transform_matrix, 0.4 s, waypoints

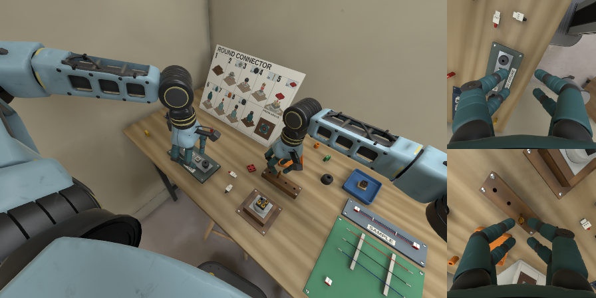R 500 17 867, 0 0 -100, -50 87 0, 18, tips 18 -17 131, 19 17 131, -19 17 131, -19 -18 131. L 356 262 948, 0 0 -100, -99 -11 0, 40, tips 18 28 131, 19 -28 131, -19 -28 131, -19 28 131. Base. Camera 122 37 1352, 57 29 -77, 45 -89 0
right matrix: -0.866 -0.500 -0.004 0.500 -0.500 0.866 0.000 0.017 0.003 0.002 -1.000 0.867; gripper: 0.018; thumb: 0.018 -0.017 0.131; index: 0.019 0.017 0.131; middle: -0.019 0.017 0.131; ring: -0.019 -0.018 0.131
left matrix: 0.112 -0.994 -0.004 0.356 -0.994 -0.112 0.001 0.262 -0.001 0.003 -1.000 0.948; gripper: 0.040; thumb: 0.018 0.028 0.131; index: 0.019 -0.028 0.131; middle: -0.019 -0.028 0.131; ring: -0.019 0.028 0.131
base: 0.000 0.000 0.000

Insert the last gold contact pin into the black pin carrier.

right matrix: -0.865 -0.501 -0.004 0.500 -0.501 0.865 0.000 0.016 0.003 0.002 -1.000 0.868; gripper: 0.008; thumb: 0.018 -0.012 0.131; index: 0.019 0.011 0.131; middle: -0.019 0.011 0.131; ring: -0.019 -0.013 0.131
left matrix: 0.112 -0.994 -0.004 0.356 -0.994 -0.112 0.001 0.262 -0.002 0.004 -1.000 0.947; gripper: 0.039
